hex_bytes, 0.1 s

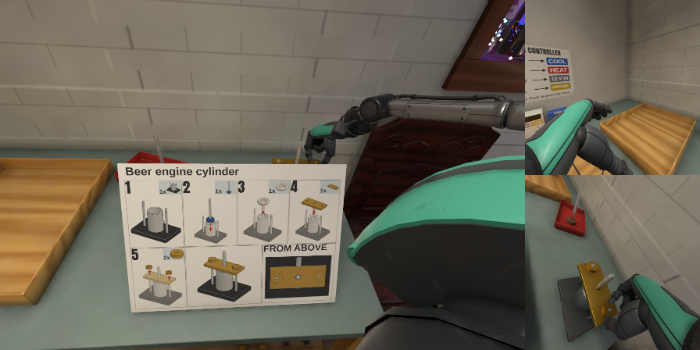R 175 412 544, 1 100 -1, -65 1 76, 11, tips 12 29 124, 17 65 126, 7 45 70, -10 41 63, -21 39 57. L -479 351 85, -9 67 73, 87 41 -27, 96, tips 15 12 123, 21 -106 124, 4 -106 125, -13 -107 122, -28 -104 102. Base. Head -41 37. Camera 555, 4 66 75, 100 -6 0

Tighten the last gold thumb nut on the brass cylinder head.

800800800800800800FFF7EA7468367EE8B7832800800800800800800800800800800800800800800800000800800800800800800800800800800800800800800800800800800800800
